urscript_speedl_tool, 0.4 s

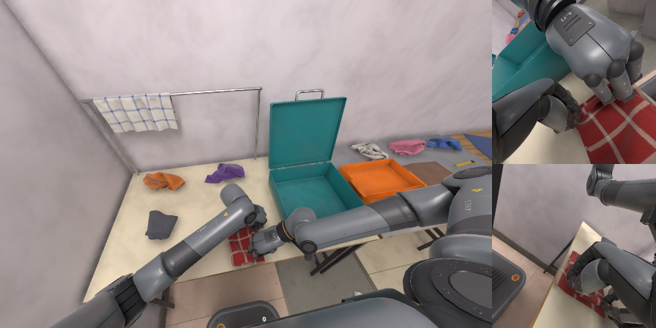R 48 654 189, -17 99 -3, -97 -17 -18, 0, tips 17 44 122, 24 53 123, 6 55 124, -13 50 121. L 26 655 290, -20 98 -3, -96 -20 -19, 0, tips 18 -43 121, 24 -56 124, 6 -55 123, -13 -53 121. Base. Head -10 45. Camera 682, 0 71 71, 100 0 0

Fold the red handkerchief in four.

speedl(in_tool([-0.002, -0.010, -0.001, 0.03, 0.01, 0.00]), a=5) # right
rq_move(235) # right
set_thumb([-0.003, -0.041, 0.012]) # right
set_index([0.000, 0.022, 0.006]) # right
set_middle([0.000, 0.019, 0.004]) # right
set_ring([-0.002, 0.020, 0.000]) # right
speedl(in_tool([0.000, -0.011, -0.001, 0.06, 0.01, 0.00]), a=5) # left
rq_move(248) # left
set_thumb([-0.003, 0.027, 0.010]) # left
set_index([0.000, -0.017, 0.004]) # left
set_middle([0.000, -0.010, 0.002]) # left
set_ring([-0.002, -0.013, 0.000]) # left
set_base([0.000, 0.000, 0.000])
set_head([0.00, 0.00])
